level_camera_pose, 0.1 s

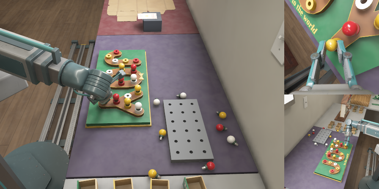R -153 624 646, -11 80 59, 69 48 -53, 24. Base. Camera 1457, 0 69 73, 100 0 0
R462656412489580559569548447024 B500500500

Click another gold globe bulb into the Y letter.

R462656412489580558569548446000
